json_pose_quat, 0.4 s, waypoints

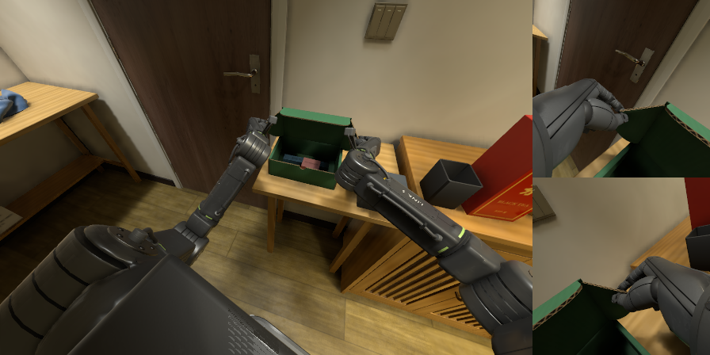R 666 77 163, 71 60 -37, 67 -74 9, 0, tips 13 36 104, 14 45 106, 5 38 53, -9 36 47, -18 35 42. L 595 336 161, 92 -14 -38, -19 -98 -9, 0, tips 12 -42 102, 14 -51 105, 5 -38 53, -9 -35 47, -18 -35 43. Base. Camera 121 44 508, 57 37 -73, 54 -84 0
{"right": {"position": [0.666, 0.077, 0.163], "rotation": [0.167, -0.764, -0.319, -0.536], "gripper": 0.000, "thumb": [0.013, 0.036, 0.104], "index": [0.014, 0.045, 0.106], "middle": [0.005, 0.038, 0.053], "ring": [-0.009, 0.036, 0.047], "little": [-0.018, 0.035, 0.042]}, "left": {"position": [0.595, 0.336, 0.161], "rotation": [0.017, 0.823, -0.105, 0.558], "gripper": 0.000, "thumb": [0.012, -0.042, 0.102], "index": [0.014, -0.051, 0.105], "middle": [0.005, -0.038, 0.053], "ring": [-0.009, -0.035, 0.047], "little": [-0.018, -0.035, 0.043]}, "base": [0.000, 0.000, 0.000]}

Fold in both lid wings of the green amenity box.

{"right": {"position": [0.644, 0.108, 0.153], "rotation": [0.194, -0.776, -0.293, -0.524], "thumb": [0.020, 0.067, 0.085], "index": [0.021, 0.012, 0.084], "middle": [0.005, 0.037, 0.053]}, "left": {"position": [0.593, 0.300, 0.151], "rotation": [0.048, 0.827, -0.078, 0.555], "thumb": [0.019, -0.067, 0.087], "index": [0.020, -0.020, 0.088], "middle": [0.005, -0.037, 0.054]}}
